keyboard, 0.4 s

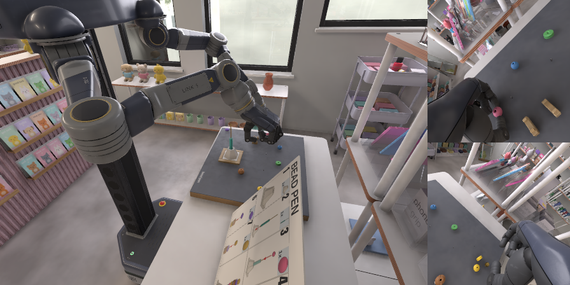R 128 378 523, 0 100 0, 99 0 -12, 15, tips 18 26 106, 17 69 108, 7 43 74, -10 40 66, -22 39 60. L 229 556 821, 1 100 0, -89 1 45, 7, tips 17 -30 106, 18 -61 108, 6 -43 74, -10 -40 66, -21 -39 60. Base. Camera 577, -2 58 82, 100 4 0

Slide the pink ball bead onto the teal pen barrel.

L> r5 x3 thumb 0 0 -1 index -1 0 -1 middle 0 0 -3 ring 0 0 -3 little 1 0 -3
